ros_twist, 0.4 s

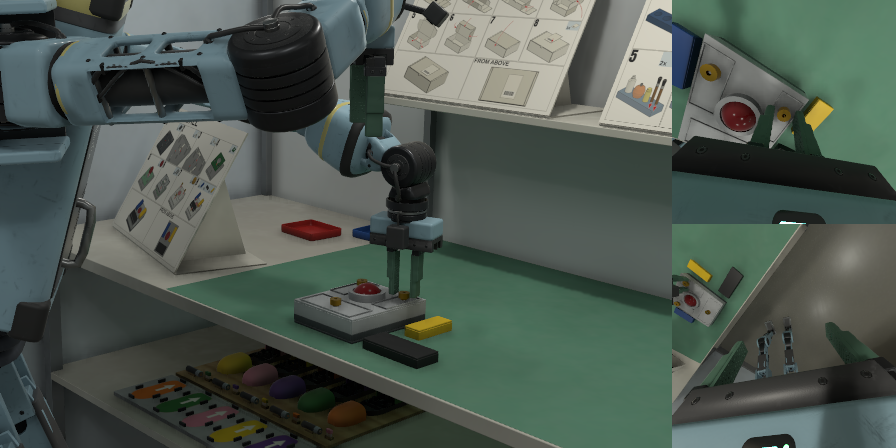R 445 -167 1172, 0 0 -100, 0 -100 0, 110. L 578 180 842, 0 0 -100, 81 -59 0, 27. Base. Camera 214 -1504 1362, 14 96 -23, 99 -14 2

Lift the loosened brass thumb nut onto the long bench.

right_twist: {linear: {x: 0.000, y: 0.000, z: 0.000}, angular: {x: 0.00, y: 0.00, z: 0.00}}
right_gripper: {position: 0.110}
left_twist: {linear: {x: -0.001, y: 0.000, z: 0.000}, angular: {x: 0.00, y: 0.01, z: -2.13}}
left_gripper: {position: 0.027}
cmd_vel: {linear: {x: 0.000, y: 0.000}, angular: {z: 0.000}}
